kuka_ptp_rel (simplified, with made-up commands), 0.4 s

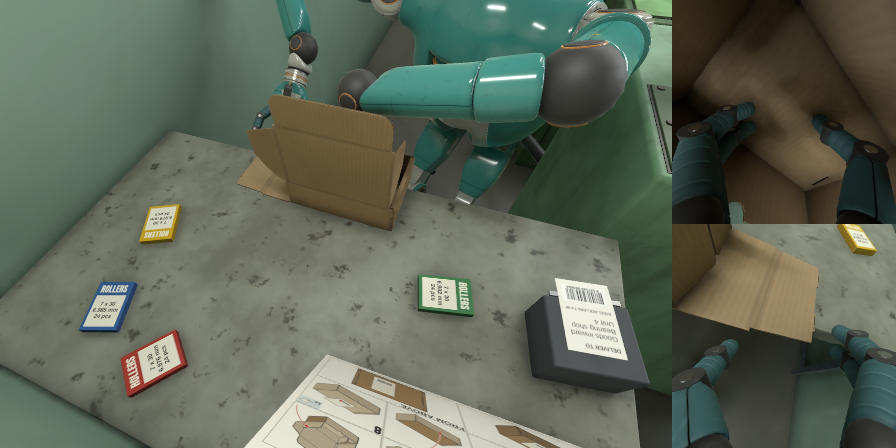R joints 63 107 -57 141 -156 37 -35, 486 -281 810, 71 23 -66, 54 -78 31, 103, tips 0 -61 145, 12 60 147, -12 59 147. L joints 133 39 -98 96 -74 71 57, 474 -19 819, -1 0 -100, 91 -41 0, 63, tips 0 41 146, 12 -39 146, -12 -39 146. Torso joints 351. Base. Camera 853 309 1378, -39 -43 -81, -69 73 -5

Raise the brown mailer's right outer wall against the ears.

R: PTP_REL {A1 1.64, A2 -3.03, A3 0.51, A4 -2.09, A5 3.40, A6 1.58, A7 -3.50}
R: GRIP(103.8)
L: GRIP(60.9)
